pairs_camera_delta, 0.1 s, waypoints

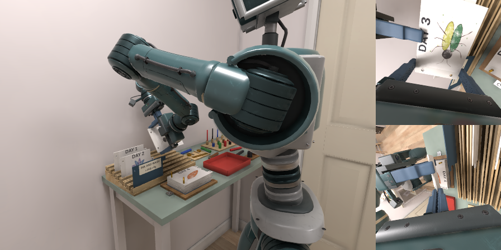R -108 1 953, 44 88 -18, -61 44 66, 2. L -121 57 894, -61 45 66, 43 88 -20, 104. Base. Camera 452, -1 -97 -23

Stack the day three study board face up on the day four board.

R: position x=+0 y=+0 z=+0 rotation rx=+0.3 ry=+0.1 rz=+0.1 grip=+17 | L: position x=+0 y=+0 z=+0 rotation rx=+0.1 ry=-0.1 rz=-0.3 grip=-9 | base forward=+0 left=+0 turn_left=+0.0
